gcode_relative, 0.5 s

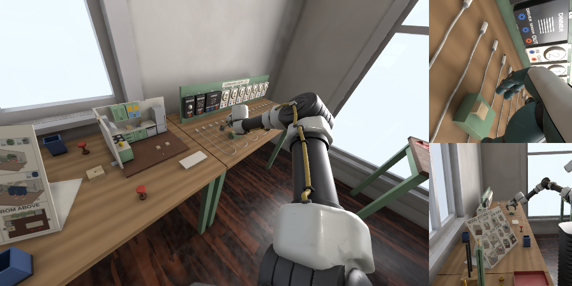R 547 -715 65, -11 -55 -83, 97 -24 3, 66, tips 15 6 124, 23 87 126, 6 87 125, -10 40 66, -22 39 59. Base. Head -45 30. Camera 146 -70 503, 51 -61 -61, -70 -71 13

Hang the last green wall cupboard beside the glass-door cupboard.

G91 G1 X0.1 Y0.0 Z-40.7 A0.0 B0.0 C0.0 S65.6
